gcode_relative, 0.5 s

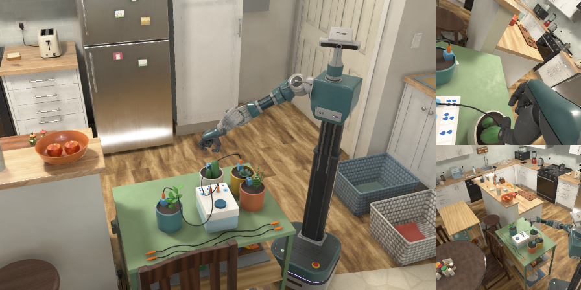R 544 -402 267, 4 1 -100, 28 -96 0, 11, tips 17 28 106, 17 66 108, 6 43 74, -10 41 66, -22 39 59. Base. Camera 1956 510 1374, -72 -44 -54, -53 85 2

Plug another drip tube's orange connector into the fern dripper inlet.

G91 G1 X3.6 Y-8.3 Z-4.4 A0.4 B0.1 C0.0 S11.2
M100 (base) 37.3 42.4 -3.4
